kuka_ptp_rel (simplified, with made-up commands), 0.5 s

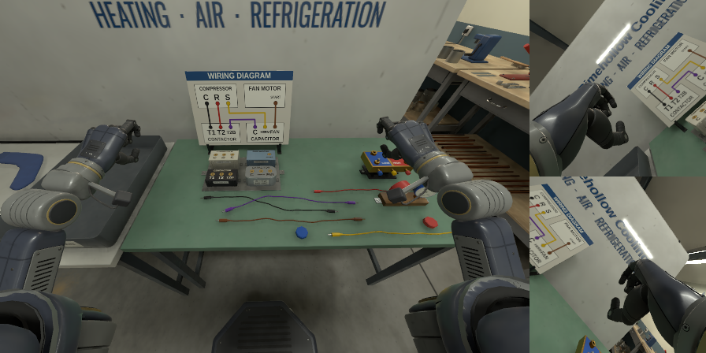R joints 94 48 -68 121 58 -35 -17, 511 -334 273, 82 -5 -57, 56 32 77, 17, tips 17 25 106, 17 70 108, 6 43 74, -10 40 66, -22 39 60. L joints 95 50 -70 121 56 -33 -9, 513 334 272, 82 1 -58, -56 24 -79, 17, tips 17 -25 107, 17 -69 108, 6 -43 74, -10 -40 66, -21 -39 60. Torso joints 530. Base. Camera 111 -1 570, 67 -2 -74, -2 -100 0

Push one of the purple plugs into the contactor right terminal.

R: PTP_REL {A1 -3.63, A2 0.08, A3 0.05, A4 1.06, A5 -1.28, A6 -4.19, A7 4.62}
L: PTP_REL {A1 -0.01, A2 0.03, A3 -0.03, A4 -0.11, A5 0.09, A6 0.07, A7 -0.07}
